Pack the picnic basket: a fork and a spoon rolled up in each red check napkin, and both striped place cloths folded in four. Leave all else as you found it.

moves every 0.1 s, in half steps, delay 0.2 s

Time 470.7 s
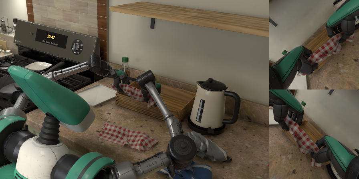C525 R523650547504597525528475593001t516542622i521558625m504557624r487553622l472556609e547648443 L494649566520597514428524435008t517462623i521440624m504438624r487439622l473439610e387641544

B507493501
B507493501
B507493500
B506494500
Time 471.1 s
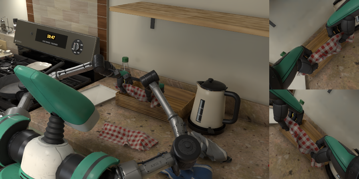C525 R527651548503597525528475593001t516542622i521558625m504557624r487553622l472556609e550648444 L498649567520597514428524435008t517462623i521440624m504438624r487439622l473439610e391641545

B505494500
B504495500
B503497500
B502499500
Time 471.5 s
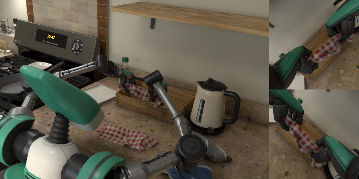C525 R530651549503597525528475593001t516542622i521558625m504557624r487553622l472556609e554648444 L501649567520597514428524435008t517462623i521440624m504438624r487439622l473439610e395641546

hold
hold
hold
L500498498
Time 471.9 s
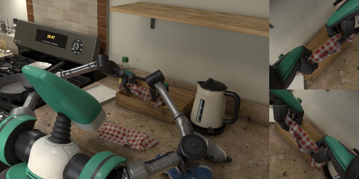C525 R532651550503597525528475593001t516542622i521558625m504557624r487553622l472556609e555648445 L503649568520597514428524435008t517462623i521440624m504438624r487439622l473439610e396641546

hold
hold
R503500504502500500500 L503498504502500500500
R506500509504500497500 L506500509504500497500
R514502520507500494500 L514502520507500494500
